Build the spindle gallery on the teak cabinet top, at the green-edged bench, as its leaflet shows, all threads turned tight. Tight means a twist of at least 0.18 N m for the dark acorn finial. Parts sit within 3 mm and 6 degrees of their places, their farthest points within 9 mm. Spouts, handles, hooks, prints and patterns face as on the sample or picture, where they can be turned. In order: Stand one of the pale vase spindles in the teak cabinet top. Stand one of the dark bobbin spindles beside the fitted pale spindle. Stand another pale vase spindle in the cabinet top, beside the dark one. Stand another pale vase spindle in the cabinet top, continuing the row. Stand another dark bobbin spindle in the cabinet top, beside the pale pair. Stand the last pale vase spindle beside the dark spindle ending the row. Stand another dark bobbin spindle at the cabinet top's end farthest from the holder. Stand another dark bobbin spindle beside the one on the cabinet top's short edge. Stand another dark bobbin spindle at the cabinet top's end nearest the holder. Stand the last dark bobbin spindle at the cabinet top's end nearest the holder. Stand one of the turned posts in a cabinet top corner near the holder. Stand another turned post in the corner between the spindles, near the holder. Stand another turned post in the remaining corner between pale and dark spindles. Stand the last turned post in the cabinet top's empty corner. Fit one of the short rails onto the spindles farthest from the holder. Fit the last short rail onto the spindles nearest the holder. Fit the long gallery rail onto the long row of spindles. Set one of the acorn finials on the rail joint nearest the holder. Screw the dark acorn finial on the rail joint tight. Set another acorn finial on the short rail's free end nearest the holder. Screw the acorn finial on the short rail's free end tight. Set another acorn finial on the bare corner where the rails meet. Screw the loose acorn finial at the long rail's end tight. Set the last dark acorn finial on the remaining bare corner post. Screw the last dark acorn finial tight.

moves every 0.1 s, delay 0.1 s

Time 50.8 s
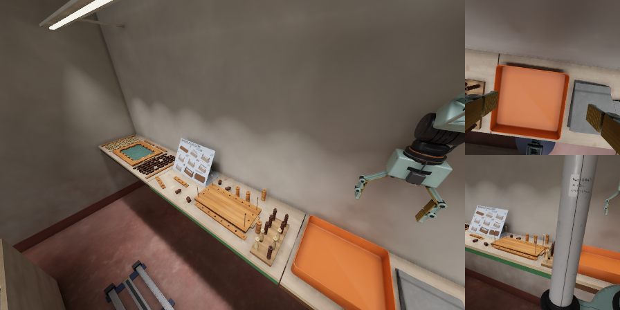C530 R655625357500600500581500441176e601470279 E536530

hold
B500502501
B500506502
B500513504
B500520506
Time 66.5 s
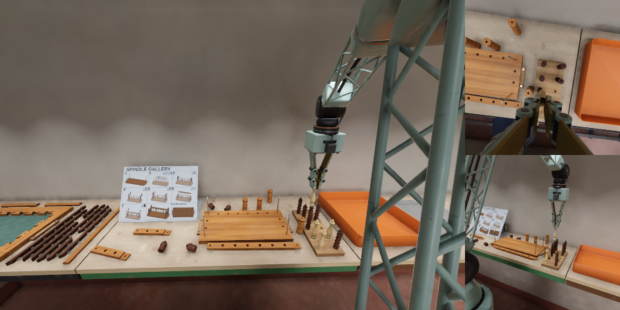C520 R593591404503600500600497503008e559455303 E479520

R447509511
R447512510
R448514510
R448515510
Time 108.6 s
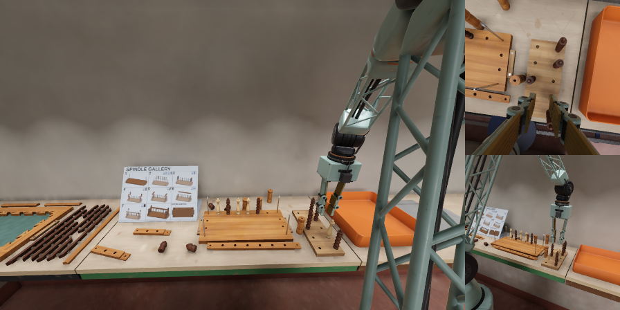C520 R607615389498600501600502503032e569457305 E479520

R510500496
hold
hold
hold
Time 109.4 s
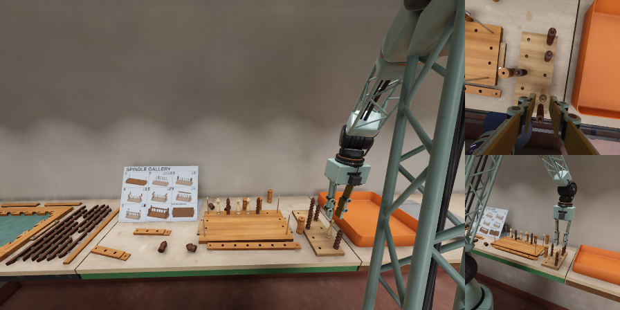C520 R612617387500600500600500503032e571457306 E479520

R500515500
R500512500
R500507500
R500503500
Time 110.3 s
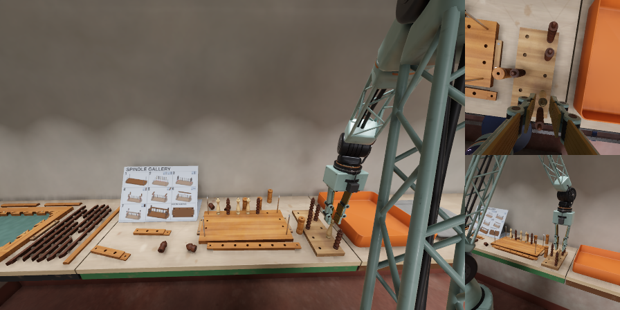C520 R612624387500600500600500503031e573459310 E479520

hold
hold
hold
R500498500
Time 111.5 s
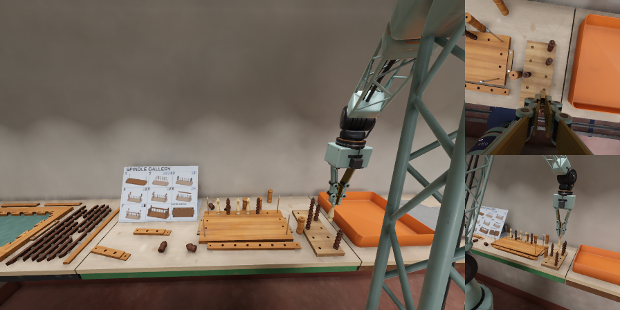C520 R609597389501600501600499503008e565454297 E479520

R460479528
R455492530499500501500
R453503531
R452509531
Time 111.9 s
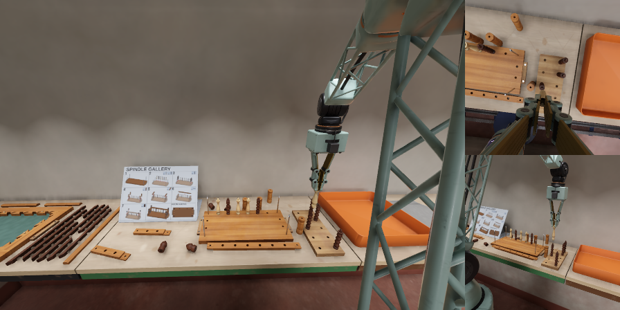C520 R592589400502600499600498503008e559454298 E479520

R452513531
R453516531
R454518530
R454520530
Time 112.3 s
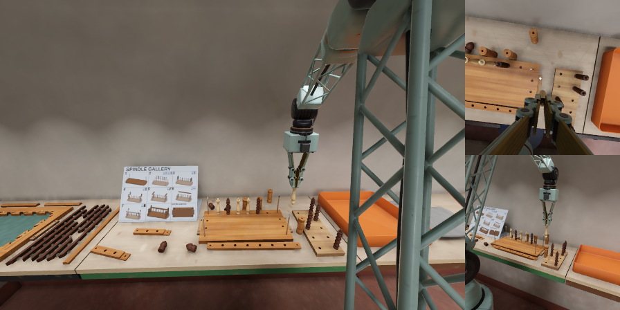C520 R573594413502600498600498503008e554456309 E479520

R456525529
R460530527
R467537521
R475540516
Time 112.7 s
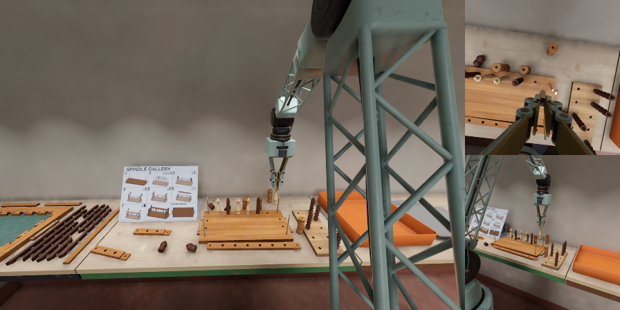C520 R555605424502600498600498503008e549461322 E479520

R486536509
R494526503
R498513500
hold
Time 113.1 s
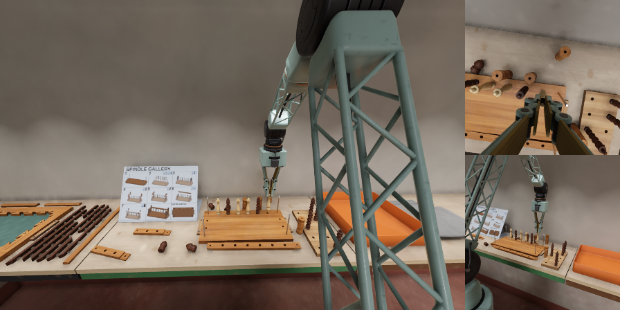C520 R550618428501600499600499503008e547466331 E479520

R500501500
hold
hold
hold
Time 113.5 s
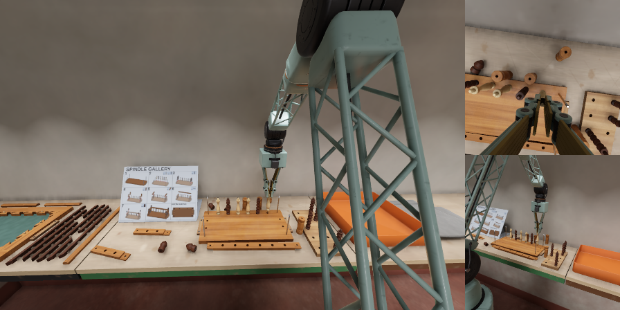C520 R550619428500600499600500503008e547466331 E479520

R500506499
R500511499
R500514500
R500513500
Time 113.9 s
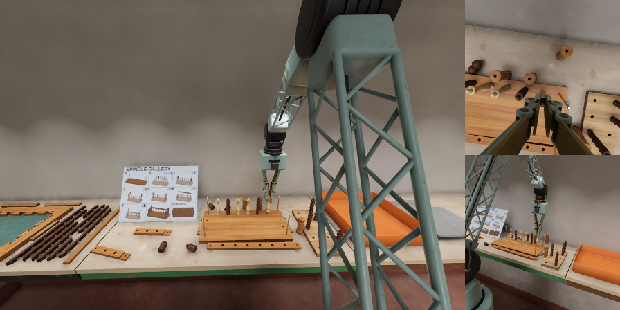C520 R550622428500600499600500503008e547467333 E479520

R500513500
R501514500
R501512500
R500510500
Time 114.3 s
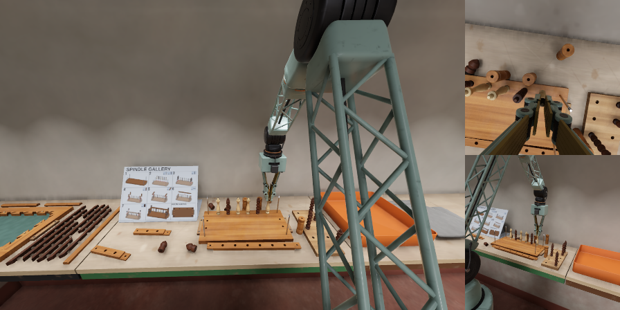C520 R550624428500600500600500503009e547468335 E479520

R500510500500500500500
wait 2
R500507500
R500504500
R500502500
R500501500500500500510
R500500500500500500505
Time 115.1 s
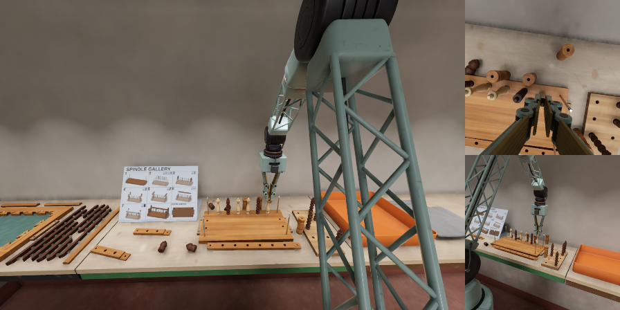C520 R550624428500600500600500503008e547468334 E479520

hold
hold
R500500500500500500519
R500493500
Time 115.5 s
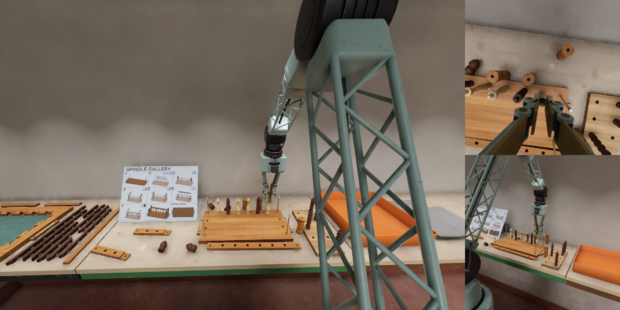C520 R550624428500600500600500503013e547468334 E479520

R502485499
R512478493
R524478485
R535483478
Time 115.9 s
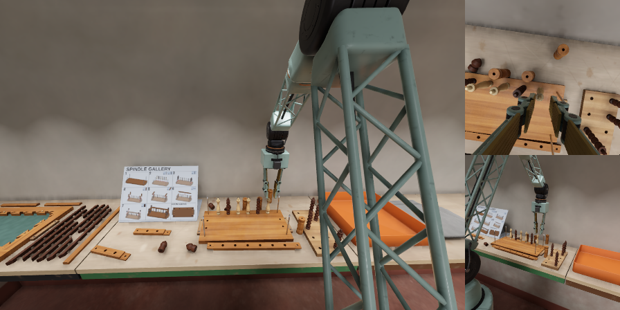C520 R553618426500600500600500503032e548466330 E479520

R541490474
R545495472
R545495472
R545495473
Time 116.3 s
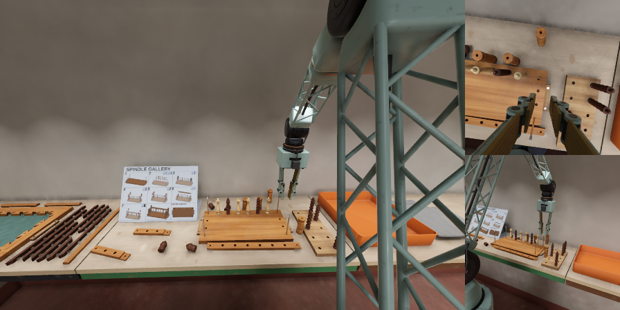C520 R571613415499600501600501503032e555461320 E479520

R544496472
R543499473
R538502476
R527508483
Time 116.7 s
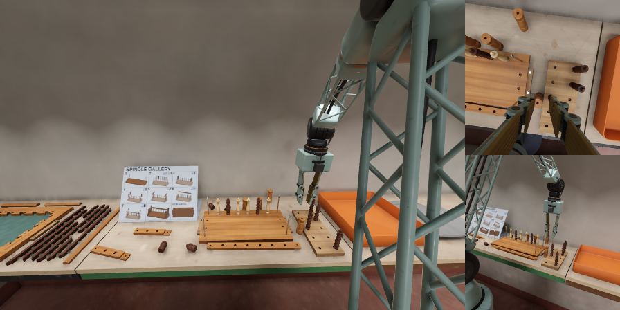C520 R589612404499600501600501503032e561458312 E479520

R515512491
R505510497
hold
hold
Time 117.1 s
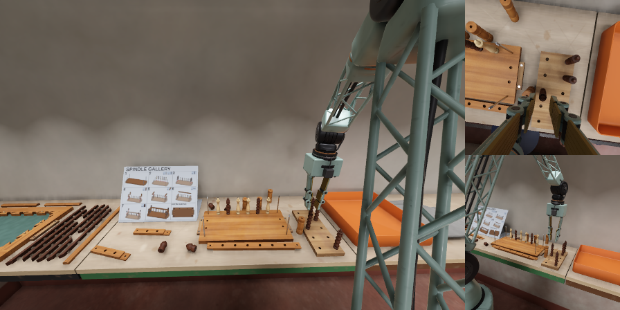C520 R595616400499600500600501503032e565458311 E479520

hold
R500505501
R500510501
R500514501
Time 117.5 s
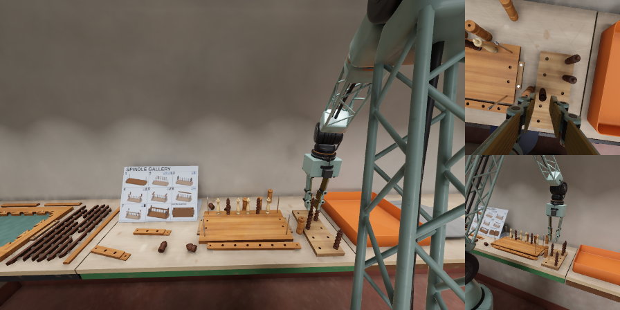C520 R595617400500600500600500503032e564459312 E479520

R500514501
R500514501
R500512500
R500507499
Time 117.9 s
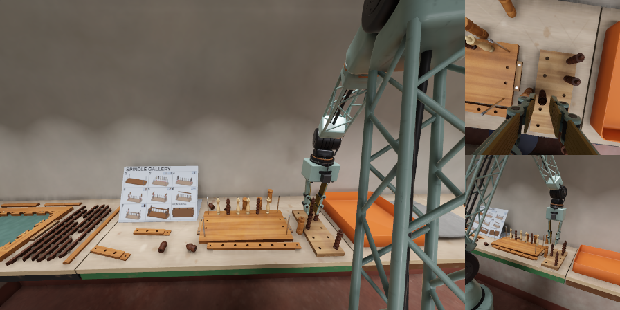C520 R595623400500600499600500503032e566460316 E479520

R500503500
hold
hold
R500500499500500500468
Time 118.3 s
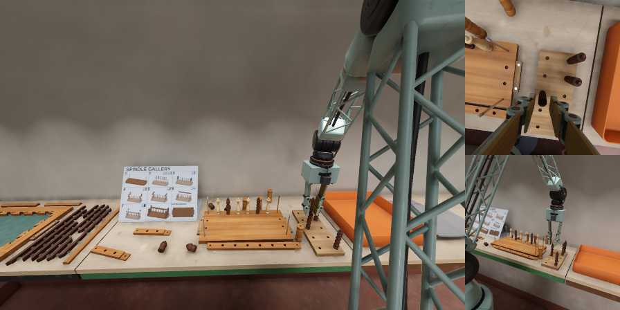C520 R595624400500600500600500503032e566461317 E479520

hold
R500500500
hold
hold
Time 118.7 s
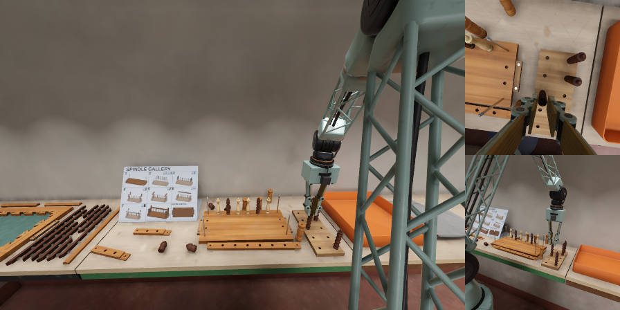C520 R595624400500600500600500503014e566461317 E479520

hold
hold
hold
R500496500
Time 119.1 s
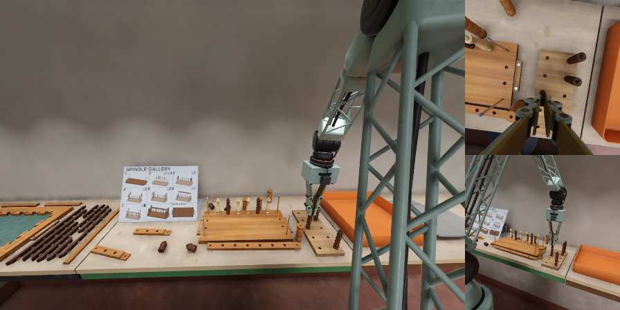C520 R595624400500600500600500503008e566461317 E479520

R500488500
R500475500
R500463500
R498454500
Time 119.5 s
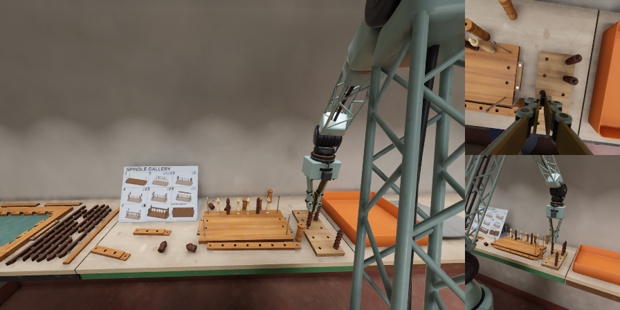C520 R595617400500600500600500503008e565459314 E479520

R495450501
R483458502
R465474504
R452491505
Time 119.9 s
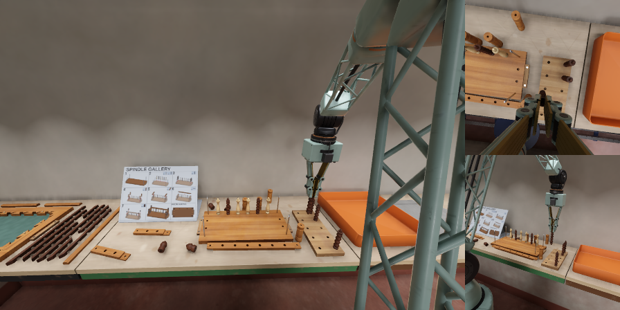C520 R590598401501600500600499503008e560455303 E479520

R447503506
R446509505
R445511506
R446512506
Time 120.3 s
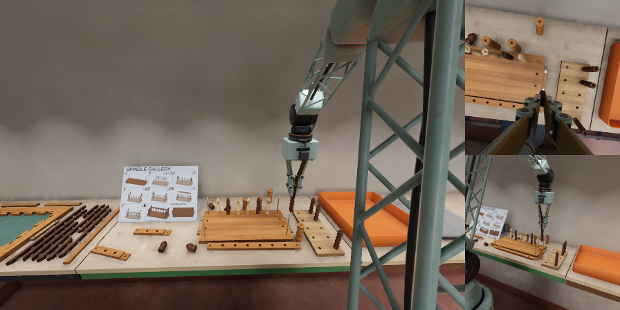C520 R568599403503600499600497503008e552454302 E479520

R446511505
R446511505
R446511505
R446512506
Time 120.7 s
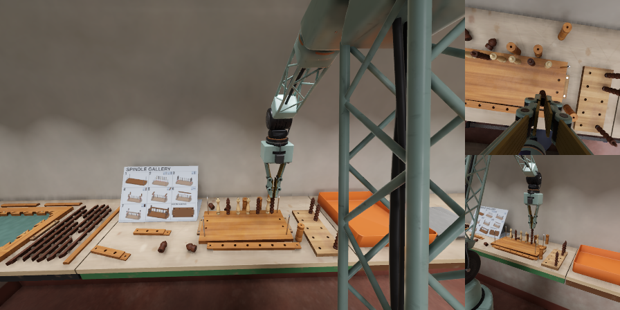C520 R545603405502600500600498503008e545455306 E479520

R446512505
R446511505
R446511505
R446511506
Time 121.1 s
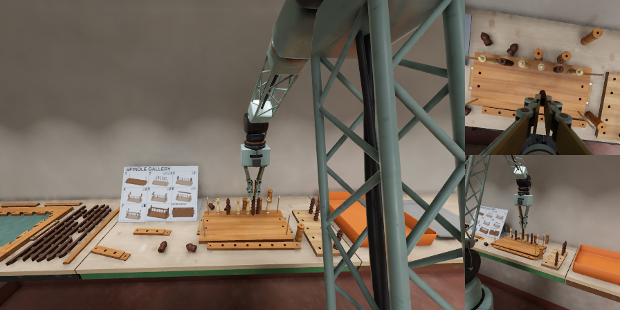C520 R523608407502600500600498503008e537457310 E479520

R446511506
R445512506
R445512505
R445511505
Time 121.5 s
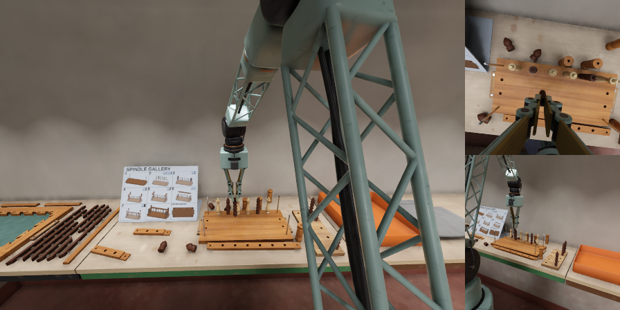C520 R503611409502600499600498503008e528460316 E479520

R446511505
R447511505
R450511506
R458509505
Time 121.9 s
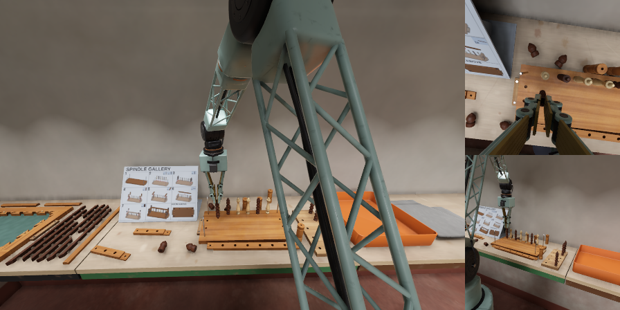C520 R478616412502600499600498503008e517464322 E479520

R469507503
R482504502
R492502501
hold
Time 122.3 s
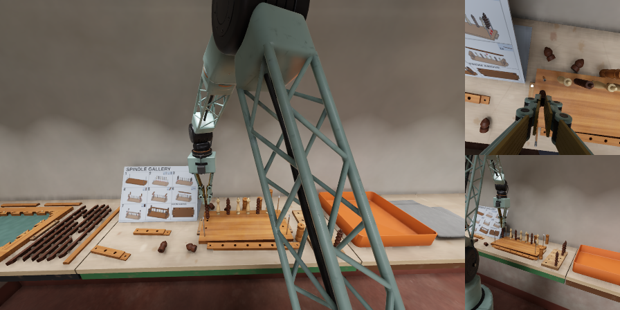C520 R467618413501600500600499503008e510468326 E479520

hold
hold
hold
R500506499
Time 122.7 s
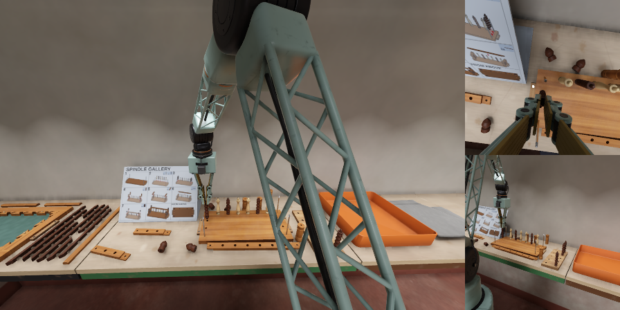C520 R467619413500600500600500503008e510467326 E479520

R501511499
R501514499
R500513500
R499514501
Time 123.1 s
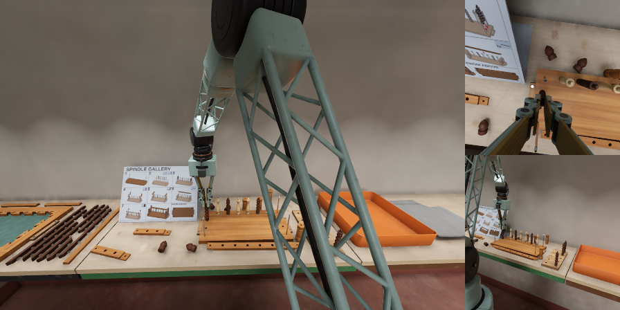C520 R467623413500600500600500503008e509468327 E479520

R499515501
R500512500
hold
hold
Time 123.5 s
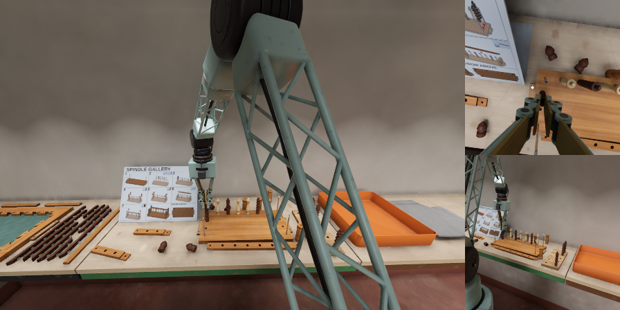C520 R467624413500600500600500503008e508469329 E479520

R500508500
R500505500
R500503500
R500501500500500500510
R500501500500500500505
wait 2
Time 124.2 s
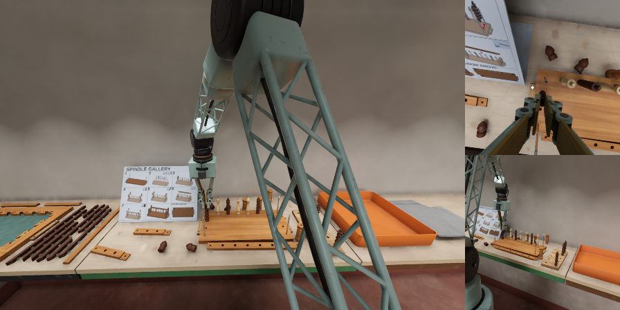C520 R467624413500600500600500503015e509469328 E479520

hold
hold
R500500500500500500518
R500494500
R502486500
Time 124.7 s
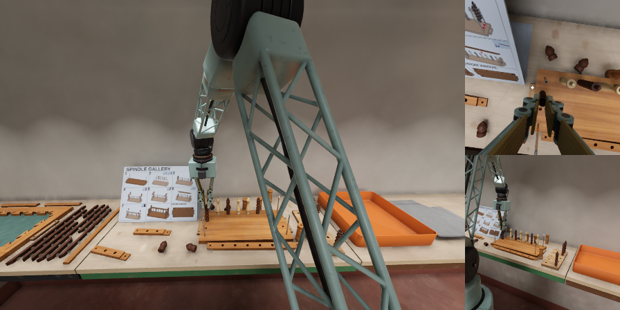C520 R467624413500600500600500503014e509469328 E479520

R515480500
R529480500
R543486501
R550495501
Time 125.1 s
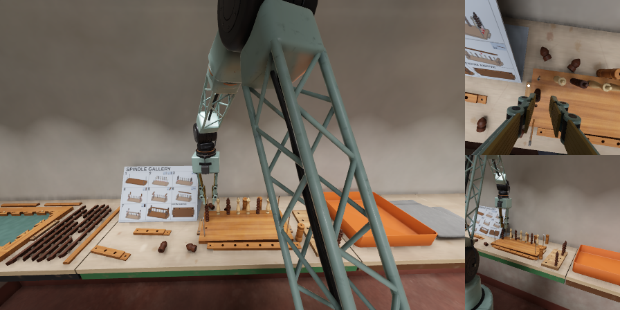C520 R473617413500600500600500503032e513466324 E479520

R553500501
R553500500
R554500500
R554499500
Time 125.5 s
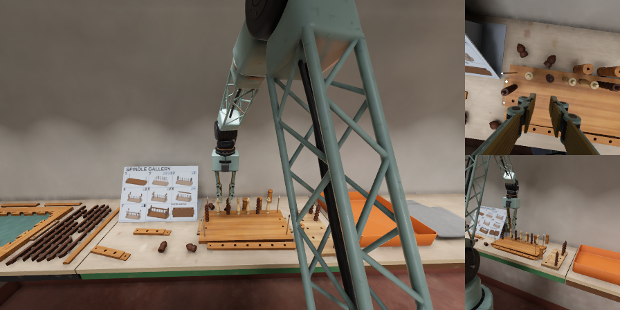C520 R494616413498600500600502503032e524463321 E479520

R553500501
R553500501
R553500501
R553500500
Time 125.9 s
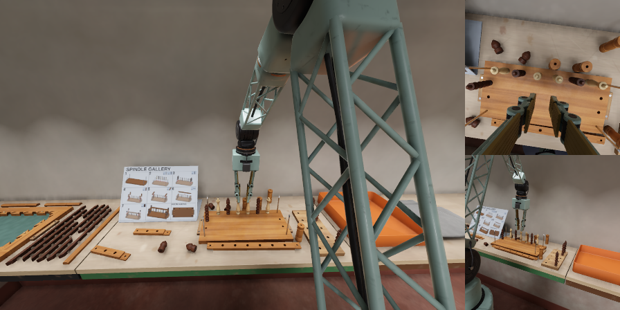C520 R517616413498600500600502503032e534461320 E479520

R553500501
R553500501
R554500501
R554501500
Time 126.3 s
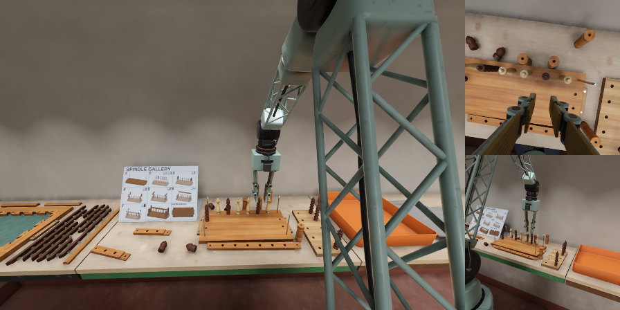C520 R539615414498600500600502503032e543460319 E479520

R553501501
R553500501
R553500501
R554500501
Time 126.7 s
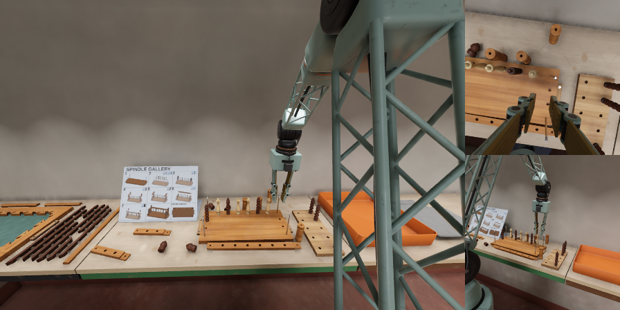C520 R562615414498600500600502503032e553461319 E479520

R554500501
R553500501
R553501501
R553501501
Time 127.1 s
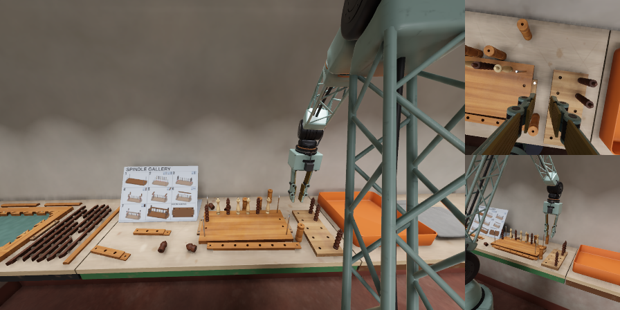C520 R584615414498600500600502503032e562462321 E479520

R551501501
R547500501
R536500501
R524500501
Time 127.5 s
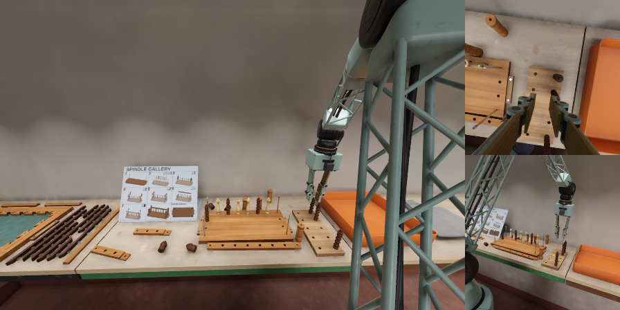C520 R605615414498600500600502503032e571464323 E479520

R511500501
hold
hold
hold
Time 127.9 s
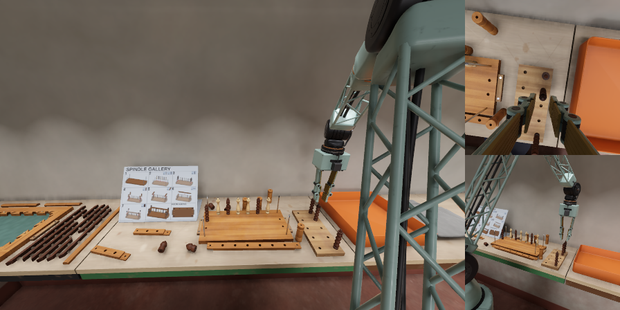C520 R612615414499600500600501503032e574465324 E479520

R501505501500500499500
R501510501
R500515501
R499515500
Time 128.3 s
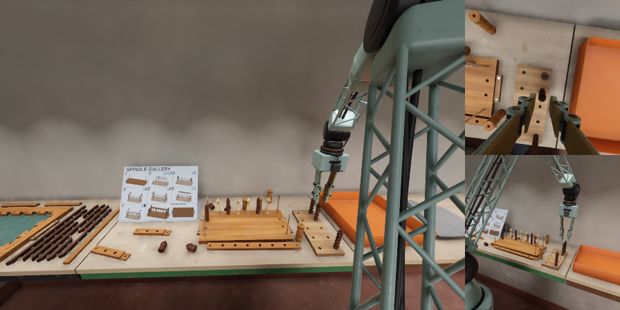C520 R612617414500600500600500503032e574466325 E479520

R500514500
R500512500
R500507500
R500503500
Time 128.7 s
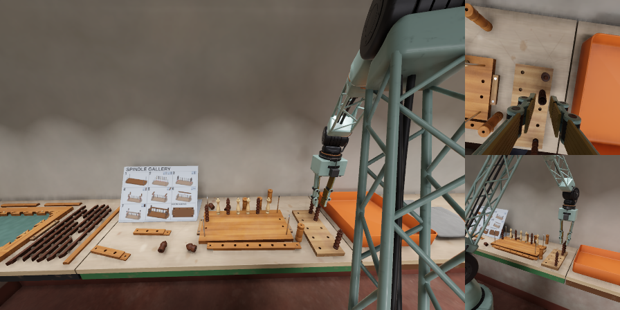C520 R612623414500600500600500503032e575467328 E479520

hold
R500500500500500500468
hold
hold
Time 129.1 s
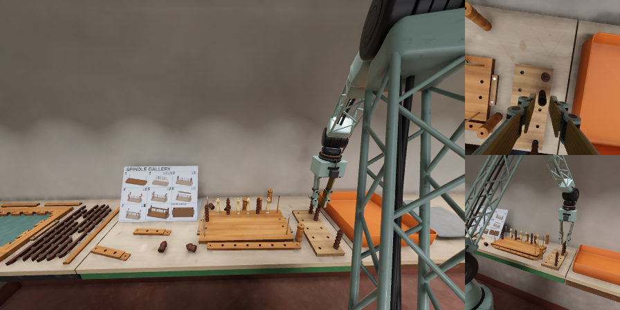C520 R612624414500600500600500503031e575468328 E479520

hold
hold
hold
R500499500
R500492500
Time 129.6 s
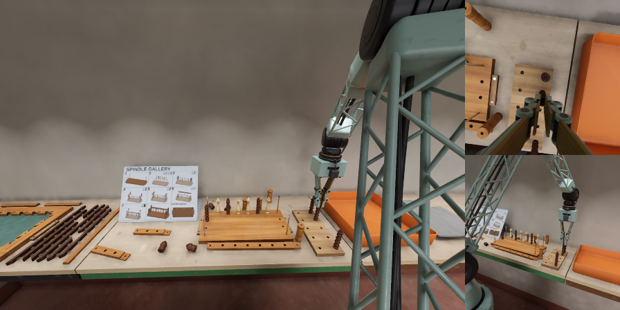C520 R612624414500600500600500503008e575468328 E479520

R498484500
R487477498
R473477497
R458484496
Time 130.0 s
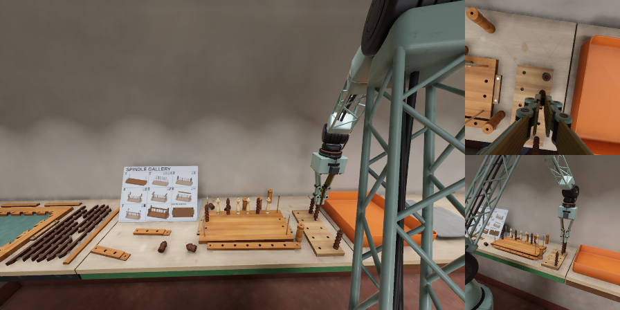C520 R610618414500600500600500503008e573465325 E479520

R450493496
R446499495
R446500495
R446501495
